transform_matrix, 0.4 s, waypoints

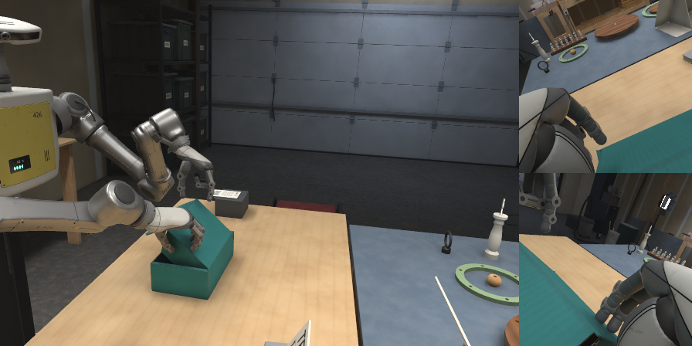R 641 -102 139, 5 39 -92, 82 50 26, 41, tips 13 20 134, 25 77 136, 6 76 136, -11 71 132. L 610 74 204, 1 -22 -98, -100 -6 1, 43, tips 12 -10 134, 16 -92 136, 7 -47 80, -11 -44 71. Base. Camera 996 -940 601, -18 94 -29, 98 20 4
right matrix: -0.564 0.824 0.051 0.641 0.771 0.503 0.390 -0.102 0.296 0.259 -0.919 0.139; gripper: 0.041; thumb: 0.013 0.020 0.134; index: 0.025 0.077 0.136; middle: 0.006 0.076 0.136; ring: -0.011 0.071 0.132
left matrix: 0.065 -0.998 0.007 0.610 -0.973 -0.065 -0.219 0.074 0.219 0.008 -0.976 0.204; gripper: 0.043; thumb: 0.012 -0.010 0.134; index: 0.016 -0.092 0.136; middle: 0.007 -0.047 0.080; ring: -0.011 -0.044 0.071
base: 0.000 0.000 0.000

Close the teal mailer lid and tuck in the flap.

right matrix: -0.562 0.826 0.049 0.641 0.772 0.503 0.388 -0.102 0.296 0.256 -0.920 0.137; gripper: 0.026; thumb: 0.013 0.022 0.134; index: 0.025 0.074 0.135; ring: -0.012 0.071 0.132
left matrix: 0.075 -0.976 -0.203 0.612 -0.989 -0.047 -0.141 0.035 0.128 0.211 -0.969 0.202; index: 0.016 -0.091 0.136; middle: 0.006 -0.047 0.080
base: 0.000 0.000 -0.001
